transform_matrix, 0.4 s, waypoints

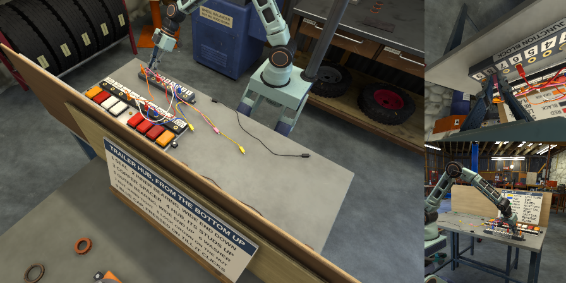R 373 -509 60, 59 -17 -79, 29 96 1, 11. Base. Camera 1034 275 836, -50 -31 -81, -56 83 3
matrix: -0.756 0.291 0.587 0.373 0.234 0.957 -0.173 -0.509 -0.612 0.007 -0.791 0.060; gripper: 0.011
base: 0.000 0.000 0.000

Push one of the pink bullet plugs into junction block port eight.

matrix: -0.755 0.291 0.588 0.373 0.234 0.957 -0.173 -0.509 -0.613 0.007 -0.790 0.060; gripper: 0.022
